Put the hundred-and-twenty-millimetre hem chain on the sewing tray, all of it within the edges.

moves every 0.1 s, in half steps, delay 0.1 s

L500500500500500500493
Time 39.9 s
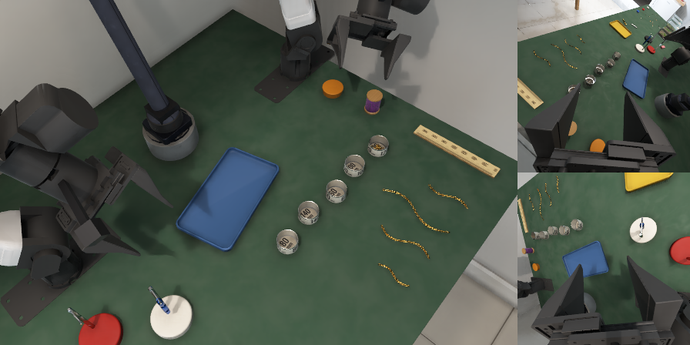C556 R458633325555584502444539427075 L537632389473549417404480519075

L503502497501508493500
L505506491501520482490
L511510485501536467500
L514512481502548454492
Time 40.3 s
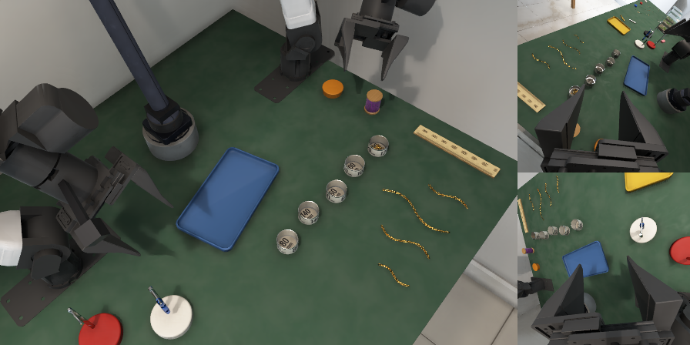C556 R458633325555584502444539427075 L537633388468552421405488530060

L518516480504558446500
L518520480505560444493
L518526480505562444500
L518528480503562445492
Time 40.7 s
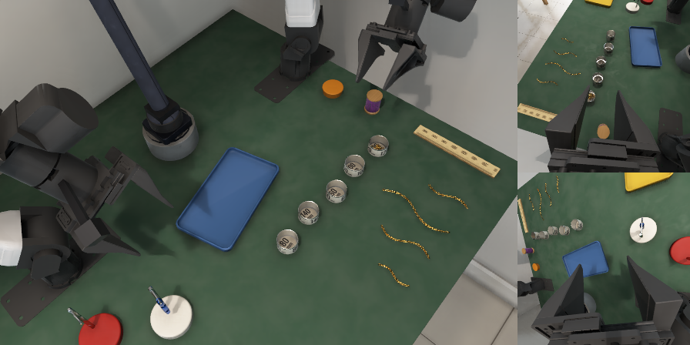C556 R458633325555584502444539427075 L539636384460567437427519565045

L519530479503562445500
L520528481502562443492
L520528481502562443500
L520528481502562443493
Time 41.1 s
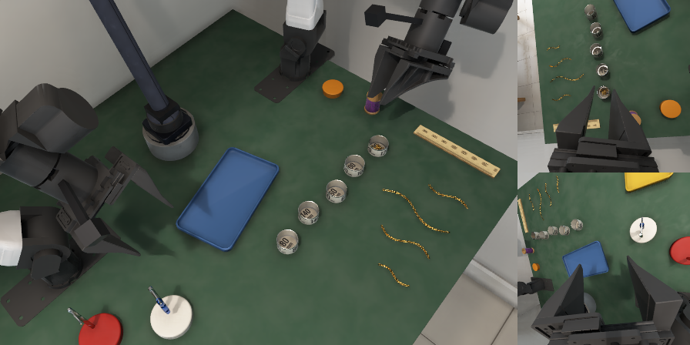C556 R458633325555584502444539427075 L542642381465582454471537588029

L521528483504562442500
L519524483503562440492
L514526488501562441500
L510532494503562445500
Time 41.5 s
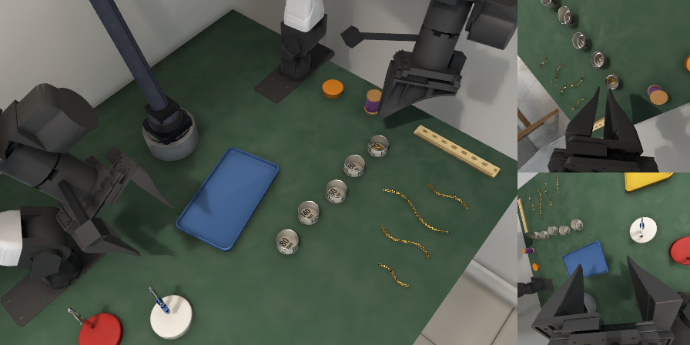C556 R458633325555584502444539427075 L544647379479592467517536592014

L506534500503562445500
L504534500504560446500
L504530500502558447500
L506526500502554452500
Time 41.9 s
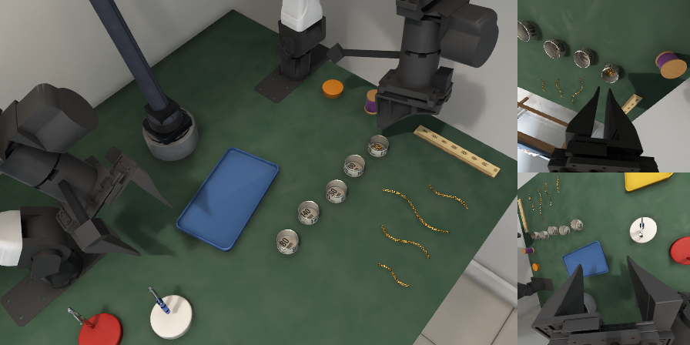C556 R458633325555584502444539427075 L545654378505596473568516571014

L504520500502542462500
L504514498501530471500
L502510499501516482500
L500508500501508491500
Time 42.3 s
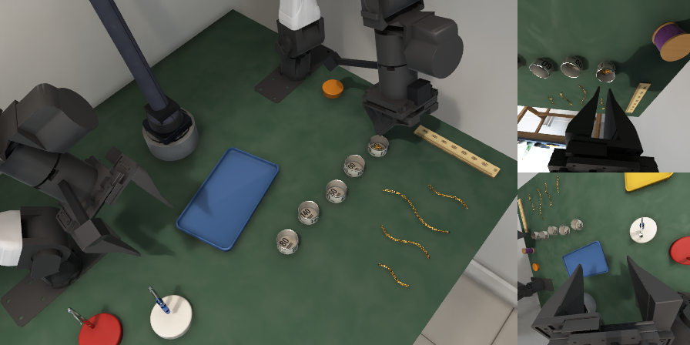C556 R458633325555584502444539427075 L546657378517594472584501555014

L498506501
hold
L499502503
hold
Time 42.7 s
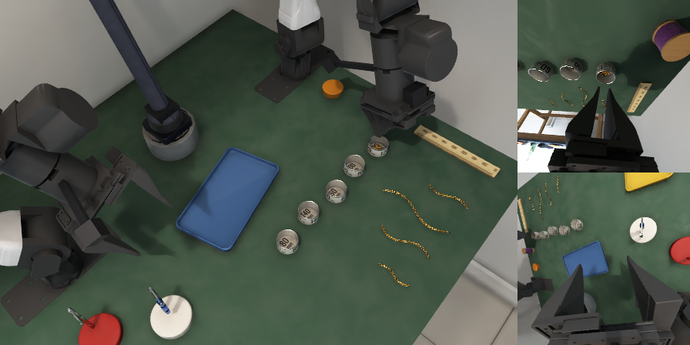C556 R458633325555584502444539427075 L546658378517594472584500554014

hold
L501502502
L502514504500500500500
L501528508502500499500
L501536508502500499500
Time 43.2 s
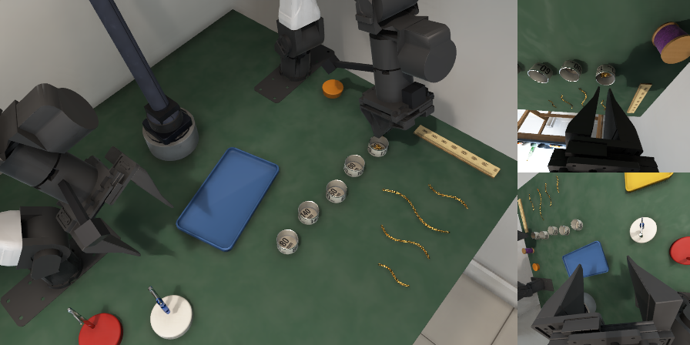C556 R458633325555584502444539427075 L546660378517595472584501554014

L502542506
L502542506
L500538506
L500530506
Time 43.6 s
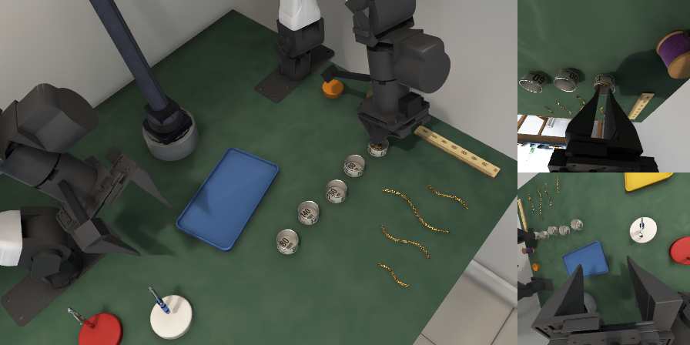C556 R458633325555584502444539427075 L546666379518594472584500555014

L502524506503500501495
L500520506503500501500
L499518507503500501497
hold
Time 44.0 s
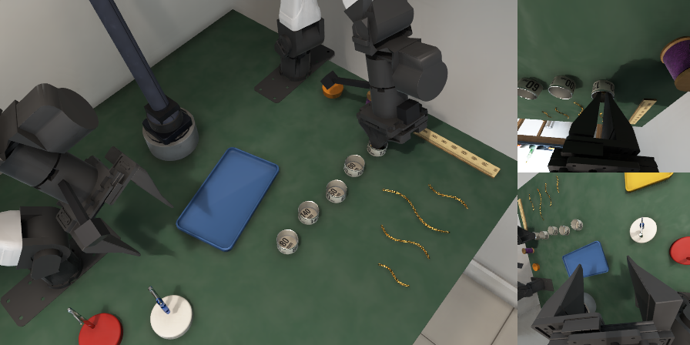C556 R458633325555584502444539427075 L546669378518594472584500555004

L496516512503500501497
L496518512
L495518513
L495518513505500502500
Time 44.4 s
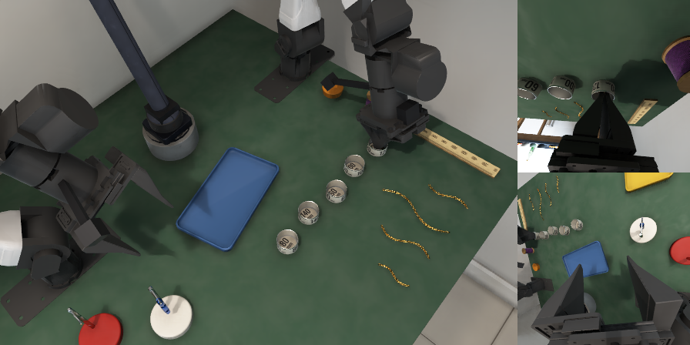C556 R458633325555584502444539427075 L546669378519594471584500555002

L496516512
L496516512505500502504
hold
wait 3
L500494506503500501500
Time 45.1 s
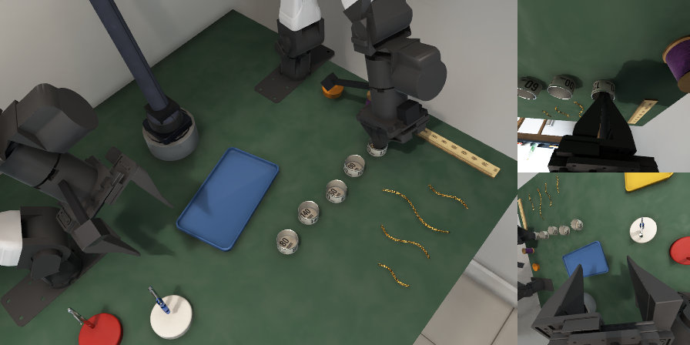C556 R458633325555584502444539427075 L546669378519594471584500555003

L506472500499500498500
L506450500
L506432498
L505414496
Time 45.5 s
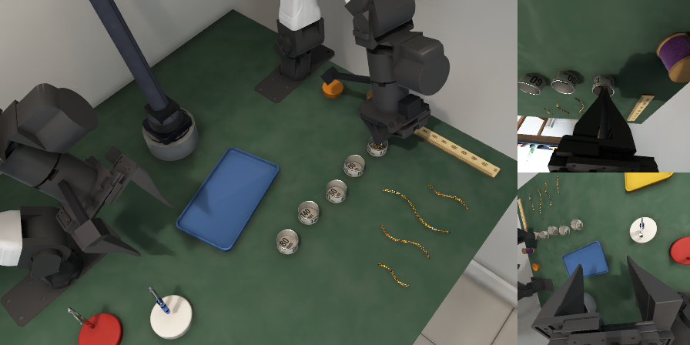C556 R458633325555584502444539427075 L546662379518594472584500555002

L500404496
L495400498
L490402498
L486420497
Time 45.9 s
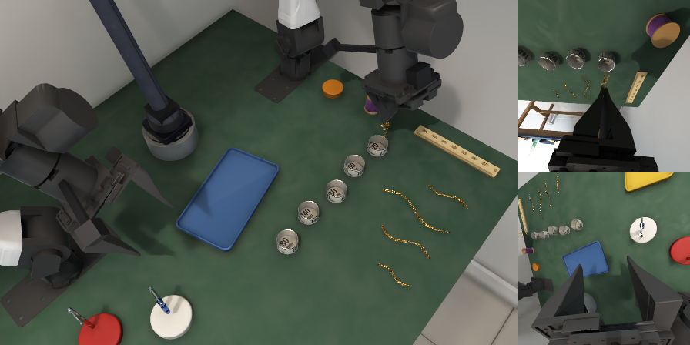C556 R458633325555584502444539427075 L545645378519594471584500554002

L483440496
L488464498
hold
L500486500
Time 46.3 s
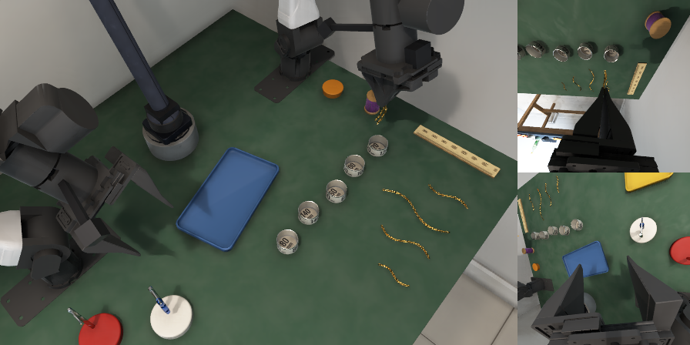C556 R458633325555584502444539427075 L543639378518594471584500554002

hold
hold
hold
L483494501500506500500
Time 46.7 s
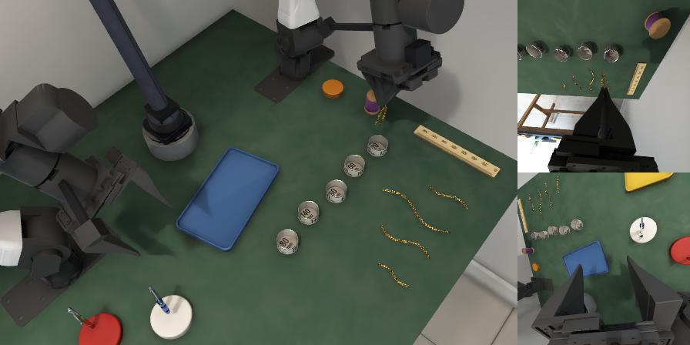C556 R458633325555584502444539427075 L543638378518594471584500554002

L461498501503516501500
L439498495502526499500
L424500488502534499500
L417502482503540501500
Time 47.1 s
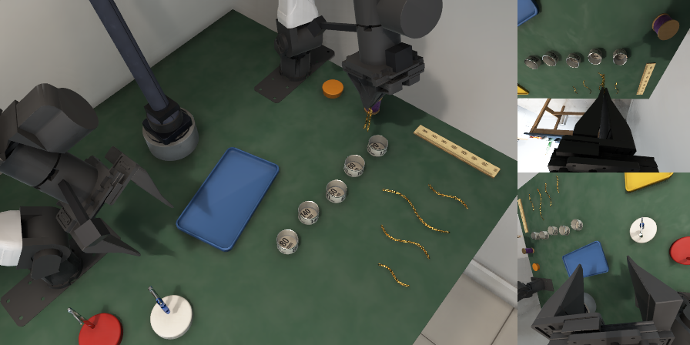C556 R458633325555584502444539427075 L533638375513594468592501540002

L418504475504540498500
L418502469502540499500
L416502464497540499500
L413500458496540500500
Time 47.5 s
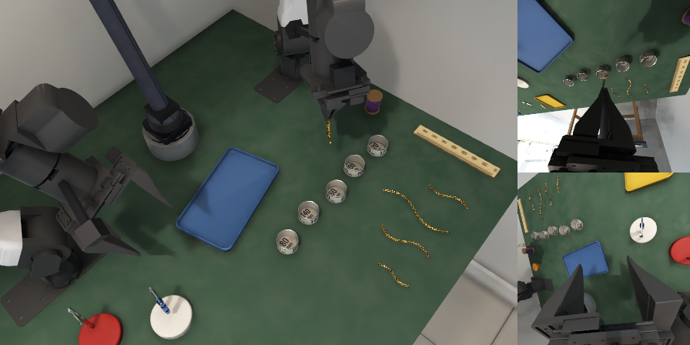C556 R458633325555584502444539427075 L517639370504594467599500513002

L406502457496542500500
L404508457496542500500
L404516462496540500500
L403532469499540498500
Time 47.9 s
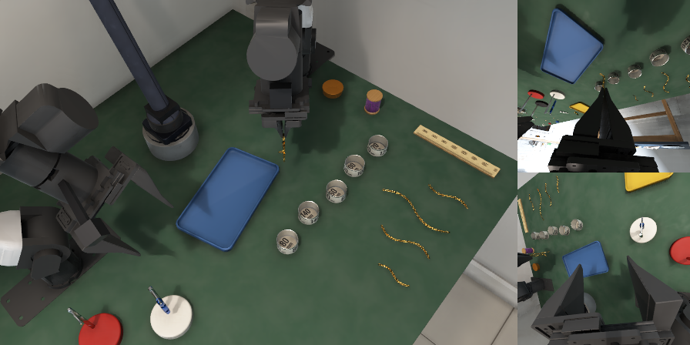C556 R458633325555584502444539427075 L498641363495594466599500485002

L405550474502538499500
L419570477500532500500
L440588481498524501500
L465596495502514499500
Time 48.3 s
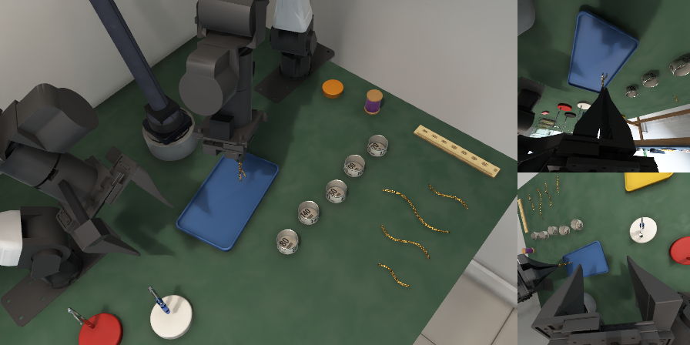C556 R458633325555584502444539427075 L483653359488593467594500466002

L483594505504508498500
L492572508
L497548508
L495526504
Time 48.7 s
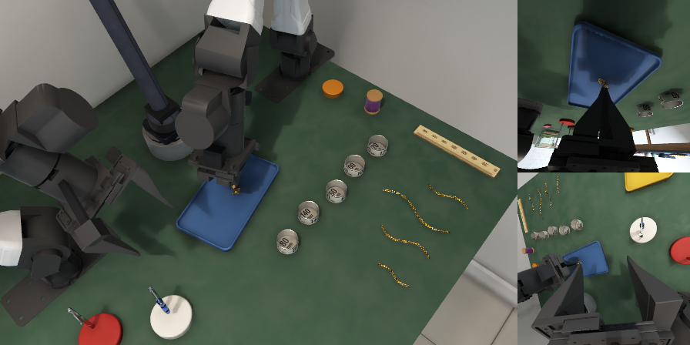C556 R458633325555584502444539427075 L481666359488594468593500463002

hold
L498512505
hold
L498512505502502499521
hold
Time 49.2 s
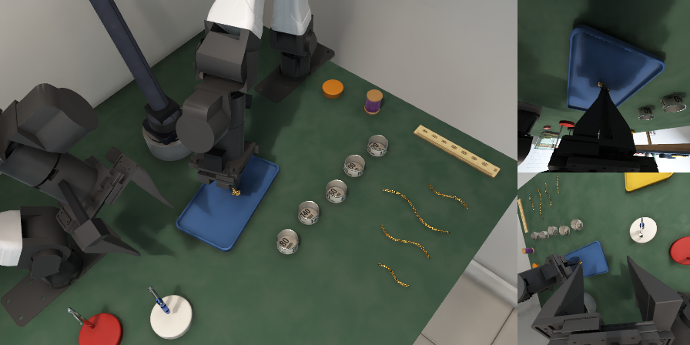C556 R458633325555584502444539427075 L480666359487594467593500463005

hold
hold
L500508504503502501513
L498496505
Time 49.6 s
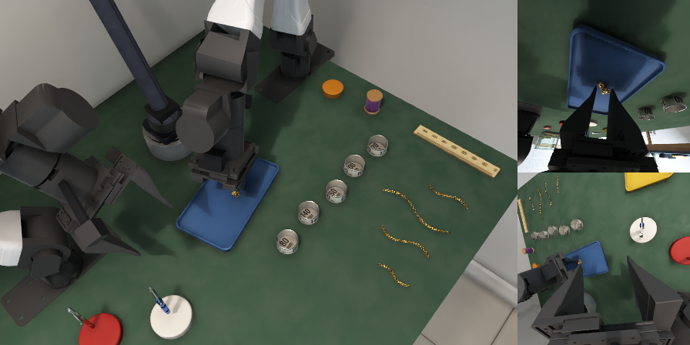C556 R458633325555584502444539427075 L481666359487594468593500463036

L497480508502502499513
L500448511502502499500
L496412510498502501513
L499392513
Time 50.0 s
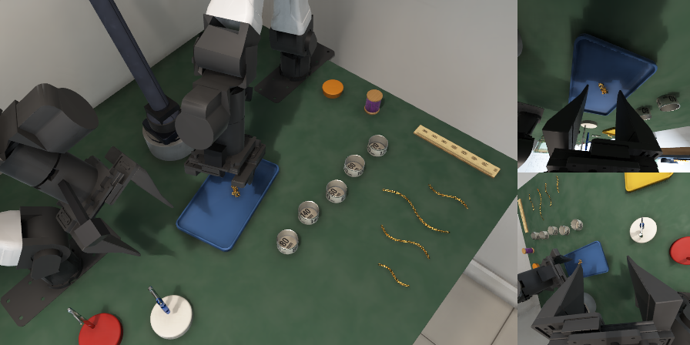C556 R458633325555584502444539427075 L481660362488595471593500463062

L505392522494500502513
L510412528496500502500
L509432527
L506458519
